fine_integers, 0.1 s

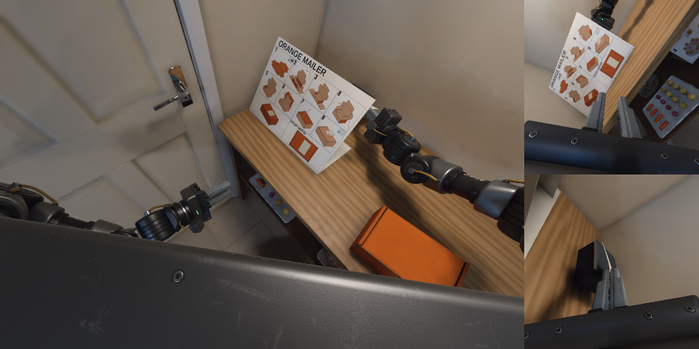R 743 -283 933, 94 29 -18, 25 -23 94, 0. L 375 156 911, 72 -67 -19, -33 -9 -94, 19. Base. Head 8 60. Camera 116 9 1482, 49 7 -87, 14 -99 0
74311,-28272,93255,14407,14491,15047,5,37480,15575,91078,-11691,18652,-17448,1938,0,0,0,1454,10516

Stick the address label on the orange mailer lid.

69293,-30795,93847,14317,14662,15155,0,37456,15594,91087,-11695,18647,-17442,1938,4,0,1,1431,10510
